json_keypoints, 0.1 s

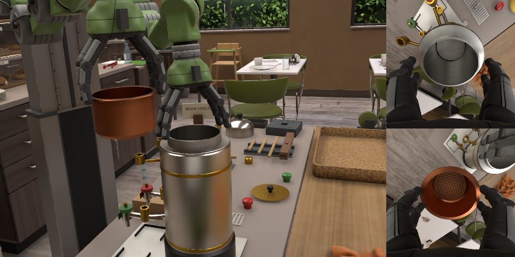R 682 -295 1200, 0 0 -100, 34 94 0, 109, tips 18 -63 147, 18 62 147, -18 62 147, -18 -64 147. L 652 -98 1079, 10 -3 -99, 35 94 0, 126, tips 19 74 147, 18 -74 147, -18 -74 147, -18 74 147. Base. Camera 1246 -682 1331, -68 67 -29, 71 70 -5
{"right": {"points": [682.3, -294.7, 1320.2, 660.3, -355.8, 1200.3, 704.3, -234.1, 1200.1], "thumb": [18.4, -63.0, 147.4], "index": [18.4, 62.5, 147.4], "middle": [-18.4, 61.8, 147.3], "ring": [-18.4, -63.8, 147.1]}, "left": {"points": [640.7, -94.2, 1197.9, 678.0, -29.9, 1078.7, 626.2, -166.6, 1078.3], "thumb": [18.5, 73.7, 147.0], "index": [18.4, -74.3, 146.8], "middle": [-18.4, -73.8, 147.0], "ring": [-18.4, 74.0, 146.7]}, "base": [0.0, 0.0, 0.000]}

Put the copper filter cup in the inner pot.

{"right": {"points": [682.2, -294.5, 1320.9, 662.7, -348.7, 1201.0, 701.7, -240.9, 1200.8], "thumb": [18.4, -55.6, 148.8], "index": [18.9, 48.6, 149.3], "middle": [-17.4, 48.4, 149.3], "ring": [-17.4, -47.3, 149.8]}, "left": {"points": [639.9, -94.4, 1213.5, 677.2, -30.0, 1094.3, 625.5, -166.6, 1093.9], "thumb": [18.5, 74.6, 147.0], "index": [18.4, -74.2, 146.9], "middle": [-18.4, -73.7, 147.0], "ring": [-18.4, 73.9, 146.8]}}
